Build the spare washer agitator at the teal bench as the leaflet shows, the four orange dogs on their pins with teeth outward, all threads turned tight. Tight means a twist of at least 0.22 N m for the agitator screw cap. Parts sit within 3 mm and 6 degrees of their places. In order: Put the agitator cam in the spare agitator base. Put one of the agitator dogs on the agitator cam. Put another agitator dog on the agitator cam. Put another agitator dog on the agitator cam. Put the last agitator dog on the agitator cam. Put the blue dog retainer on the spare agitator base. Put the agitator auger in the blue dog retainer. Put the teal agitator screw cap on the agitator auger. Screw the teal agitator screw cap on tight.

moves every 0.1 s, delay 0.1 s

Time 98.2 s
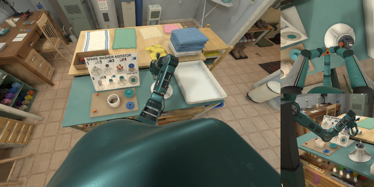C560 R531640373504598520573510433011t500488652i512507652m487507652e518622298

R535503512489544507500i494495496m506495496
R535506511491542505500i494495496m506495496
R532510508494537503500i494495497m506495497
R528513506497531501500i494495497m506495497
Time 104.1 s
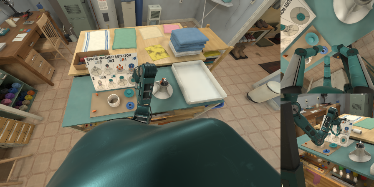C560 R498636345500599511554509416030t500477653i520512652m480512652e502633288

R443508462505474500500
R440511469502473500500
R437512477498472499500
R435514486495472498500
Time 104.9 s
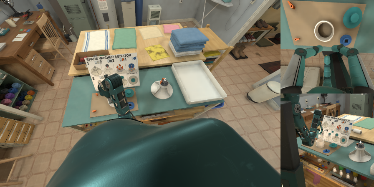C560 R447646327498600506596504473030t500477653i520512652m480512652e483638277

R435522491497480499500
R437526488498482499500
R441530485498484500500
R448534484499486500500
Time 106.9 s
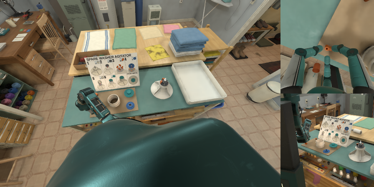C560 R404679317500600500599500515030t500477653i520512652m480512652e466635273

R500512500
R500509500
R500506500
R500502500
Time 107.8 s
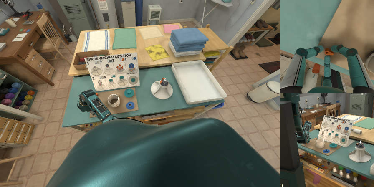C560 R404683317500600500599500515024t500480653i518510652m482511652e466636272

Rt500505500i496497500m504498500
Rt500505500i496498500m504498500
Rt500505500i496497500m504498500
Rt500505500i495497500m504498500
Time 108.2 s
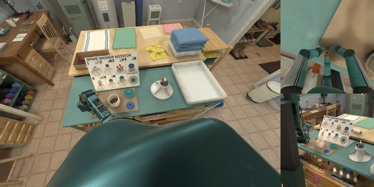C560 R404683317500600500599500515014t500486653i514508653m486508652e466636272

Rt500501500i498499500m501500500
Rt500503498i496498498m504498498
Rt500506496i493496495m507496495
Rm507496496
hold
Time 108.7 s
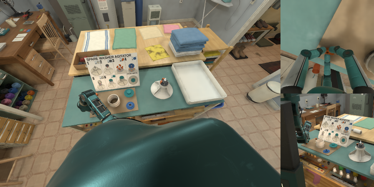C560 R404683317500600500599500515011t500488652i512507653m487507652e466636272

Rt500505498
hold
R500499500
R500495500
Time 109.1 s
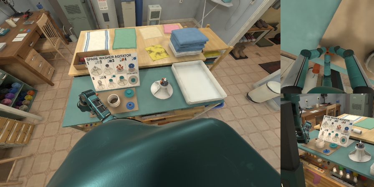C560 R404683317500600500599500515010t500488652i512507652m487507652e466636272

R501488501
R507477503500501500500
R515469505500502500500
R529464508500503500500
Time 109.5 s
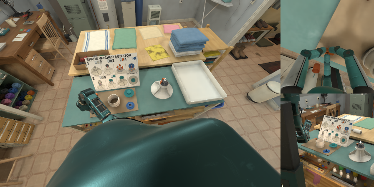C560 R406677317500600500599500514010t500488652i512507652m487507652e467636273

R542465511500505500500
R552469512501506501500
R558474510501507501500
R561478507502508501500
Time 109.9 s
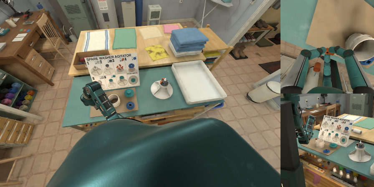C560 R420664321499600501600501509010t500488652i512507652m487507652e473637274

R562481504504509501500
R564483501505509502500
R564485500506509502500
R564487500508510502500
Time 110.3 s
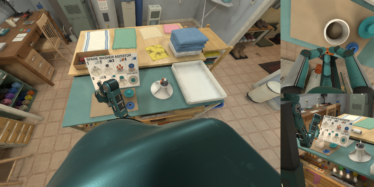C560 R446655323495600507600505497010t500488652i512507652m487507652e484640271

R564488501510511502500
R563488507511512501500
R561489514510513500500
R558491523508513498500
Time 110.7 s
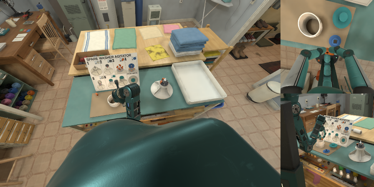C560 R472650325494597521598510482010t500488652i512507652m487507652e494643264

R556492531505512497500
R554493537501511497500
R553495539499511498500
R554496539497510498500
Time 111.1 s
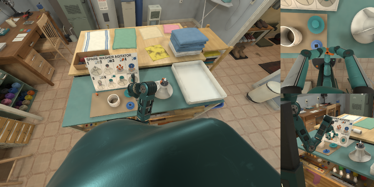C560 R496646337500596529594510467010t500488652i512507652m487507652e501641270

R554496537495509499500
R556497535493508500500
R557498533491508501500
R558500531489508501500
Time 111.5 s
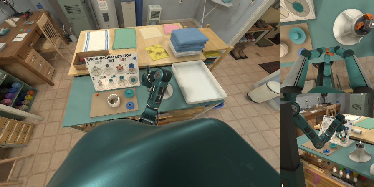C560 R521645353504598520588506453010t500488652i512507652m487507652e515630289

R556501528488507502500
R551503523490506503500
R544505518492505502500
R533509512495503501500
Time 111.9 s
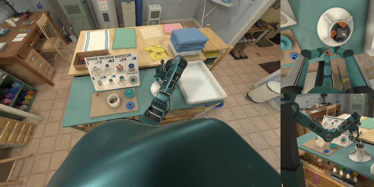C560 R541645362501600505584502445010t500488652i512507652m487507652e525618298

R522511508498502501500
R511512504
R504510502
hold
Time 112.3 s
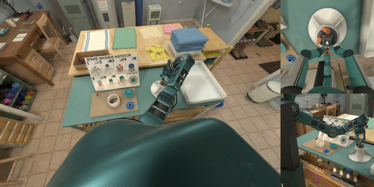C560 R551649366499600500582500442010t500488652i512507652m487507652e531610302

R499502500
hold
hold
hold
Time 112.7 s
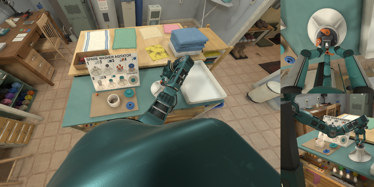C560 R551651366500600500582500442010t500488652i512507652m487507652e531610302

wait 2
R499500500
R498501501
R499501501500501500500i494497497m506496497
R500501500
R500503500
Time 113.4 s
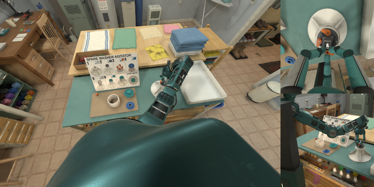C560 R551651366500600500581500442010t500488652i512507652m487507652e531610302

R500505500500499500500
R499505500500495500500
R499504501500492500500
R500502501500494500500
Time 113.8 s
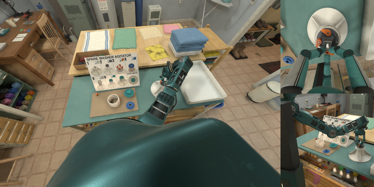C560 R551653366500600500584500445010t500488652i512507652m487507652e531610302

hold
R499501501
hold
hold
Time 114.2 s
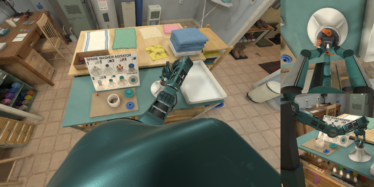C560 R551653366500600500585500448010t500488652i512507652m487507652e531609303

Rt500503499i497499499m503498499
Rt500501500i499500500m501500500
Rt500499500i501501500m499500500
Rt500498500i502501500m499501500
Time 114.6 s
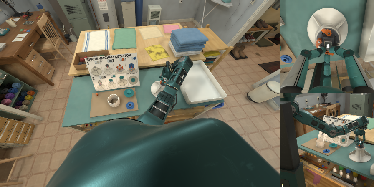C560 R551653367500600500585500448012t500487653i512507652m487508652e531609303

Rt500498500i502501500m498501500
Rt500497499i503502500m498501499
Ri504502500m498501499
Rt500498500i505503501
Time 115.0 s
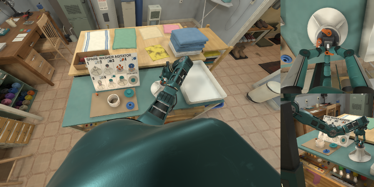C560 R551653366500600500585500448015t500484652i513507651m485509652e531610303

Rm499500500
Ri505503502m501499500
R500497501i505503502
R500492501i506503502
R496484501t500494500i510506502m496502501
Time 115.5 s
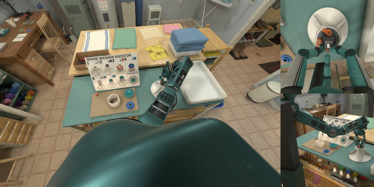C560 R551653366500600500585500448018t500483653i515509651m484509652e531610303

R489476501502499499500i509505501
R474476498504498498500i503502500
R457480494507497497500i498499500
R444486489509496497500i496498499m498501500
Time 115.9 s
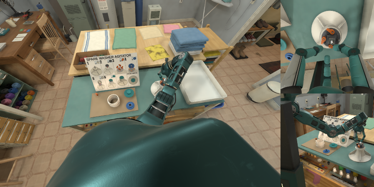C560 R543644366502600504586501450031t500477653i524514653m481511652e526614301

R437492486510496498500
R434497483510495499500
R435500479507494500500
R437502476504494502500
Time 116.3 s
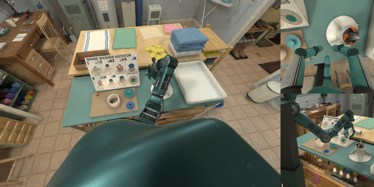C560 R521641362504598518589504455030t500477653i521512652m480512652e515625295

R437504474502493503500
R437506475499493502500
R437507478496492502500
R436509485493492502500
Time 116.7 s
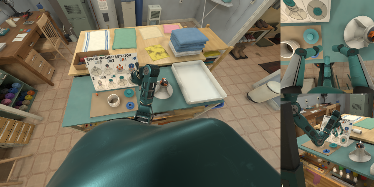C560 R495642351501598522593507464030t500477653i521512652m480512652e502634287

R435511493490492501500
R435513502489492500500
R435513510491492499500
R435513514494493499500
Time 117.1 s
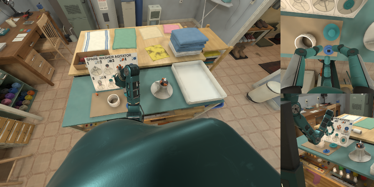C560 R468646347498600509596504474030t500477653i521512652m480512652e490633288

R436514516496493500500
R436515516497494500500
R436516515498494500500
R436518512500494500500
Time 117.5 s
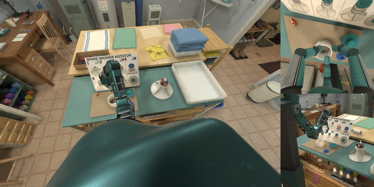C560 R441652353500600501599500483030t500477653i521512652m480512652e477627295

R437522509500495501500
R441525505501496501500
R446528502501496501500
R457529501501497501500
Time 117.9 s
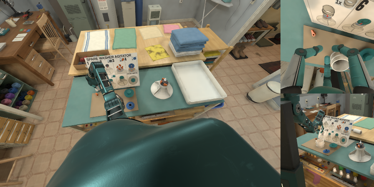C560 R415661356501600499600499491030t500477653i521512652m480512652e464618299

R471529501501498501500
R484526501
R494519501
R499510501
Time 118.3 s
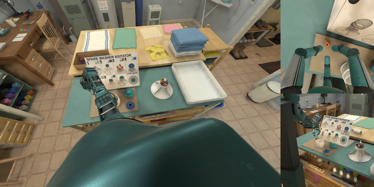C560 R402673356501600499600499494030t500477653i521512652m480512652e456611301

R501504501
hold
hold
hold
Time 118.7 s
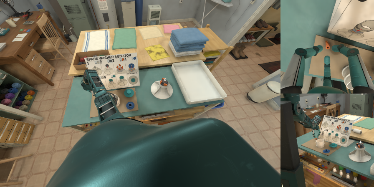C560 R401676356500600500600500494030t500477653i521512652m480512652e456611301

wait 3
R500505500
R499510500
R499513500
R499513500
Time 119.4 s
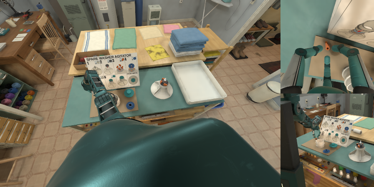C560 R401679356500600500600500494030t500477653i521512652m480512652e455610301

R500512500
R500509500
R500505500
hold
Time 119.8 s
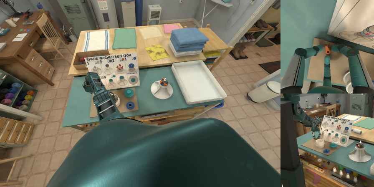C560 R401683356500600500600500494030t500477653i521512652m480512652e454608302

hold
Rt500503500i498499500m502499500
Rt500505500i496498500m504498500
Rt500505500
Rt500505500i496498500m504498500
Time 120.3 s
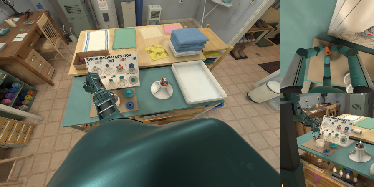C560 R401683356500600500600500494025t500480653i518511652m482511652e454608302

Rt500505500i496498500m504498500
Rt500505500i496498500m504498500
Rt500505500i496498500m504497500
Rt500505500i496498500m504497500
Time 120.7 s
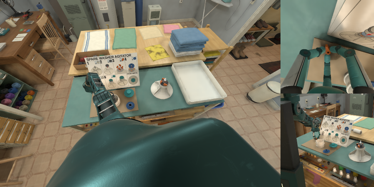C560 R401683356500600500600500494015t500486653i514508652m486508653e454608302

Rt500501499i499499499m502499499
Rt500504498i494497497m506497497
Rt500505496i492496495m507496495
Rt500505497i493496496m507496496
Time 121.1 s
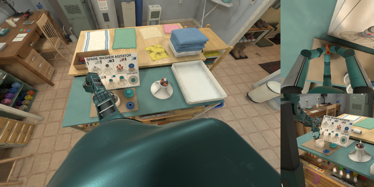C560 R401683356500600500600500494012t500488652i514508652m487507652e454608302

Rm506497497
hold
Ri493496497
R500499500
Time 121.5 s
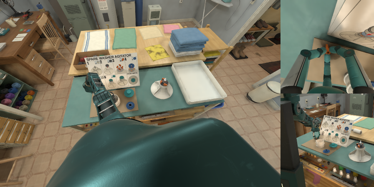C560 R401683356500600500600500494011t500488652i513508652m488507652e454608302

R500494500
R501487500
R507475501500501500500
R517466502500502500500
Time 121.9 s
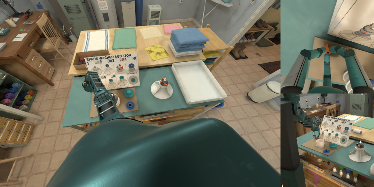C560 R401680356500600500600500494011t500488652i514508652m488507652e455609301

R532460502500505500500
R545460502500507500500
R555463500500509500500
R560467498499510499500
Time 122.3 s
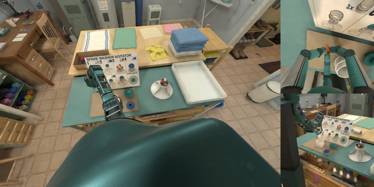C560 R419662357499600501599501485011t500488652i514508652m488507652e466621297

R562472495499511499500
R563475492499512499500
R563478489499512499500
R564479488500513499500
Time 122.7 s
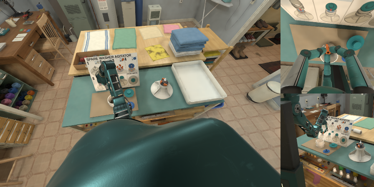C560 R441652354499600501596501471011t500488652i514508652m488507652e475626295

R565480488500514499500
R565481489500515500500t500503499m506498497
R565482493501516500500i492496496m506498497
R565483498501516500500m506498497
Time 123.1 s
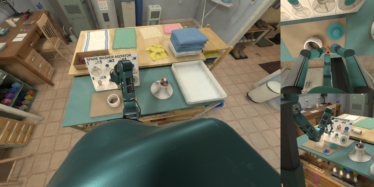C560 R467643350499600503588502452011t500488652i513508652m488507652e487630292

R565485506501517500500m506498497
R565487515501517499500t500504498m506498497
R564489521499516499500m506498497
R563491525497515499500t500502499i495497497m504499499
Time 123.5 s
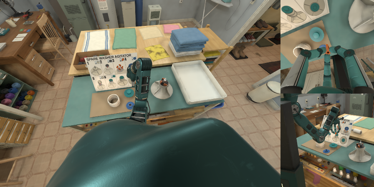C560 R494637353500600505574503433011t500488652i513508652m488507652e500629293

R562493527497514500500t500503499m504499498
R563495527498514500500i493496497m505499498
R564498524499513499500t500504498i492495496m507498497
R564502521500512499500m506498497
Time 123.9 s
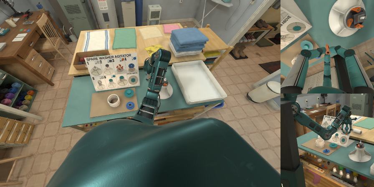C560 R524635365500600500557500418011t500488652i513508652m487507652e516618302

R564506517501510499500m506498497
R563511514501510499500i493496496m506498497
R555518510501508499500m506498498
R545524507501506499500m506498498
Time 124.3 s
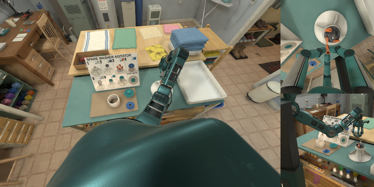C560 R547638371500600500546500411011t500488652i513508652m488507652e525612304

R529526504501504499500m506498498
R515525503m506498498
R504521501m506498497
R500515500t500502500i495497498m504500499
